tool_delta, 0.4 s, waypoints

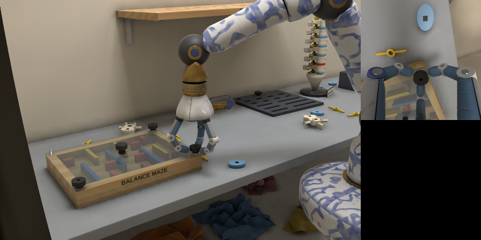R 26 382 898, 0 100 -1, -30 -1 -95, 34, tips 0 -25 132, 22 12 132, -22 12 133. Base. Camera 433, -1 32 95, 100 3 0

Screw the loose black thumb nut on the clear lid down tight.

R500500501500500390493t500505501i496498501m504498500 B500500500
